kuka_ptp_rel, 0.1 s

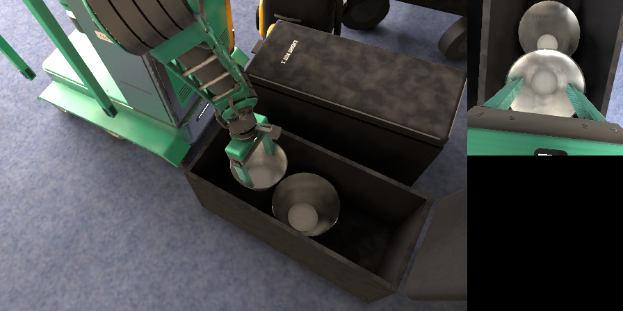R joints 42 92 18 108 12 -29 145, 649 -217 260, 19 -1 -98, -7 -100 0, 104. Camera 878 -589 1146, -31 37 -88, 87 48 -11

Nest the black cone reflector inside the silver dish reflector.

PTP_REL {A1 -0.91, A2 -0.60, A3 1.01, A4 -1.93, A5 1.03, A6 2.44, A7 0.81}
GRIP(127.9)
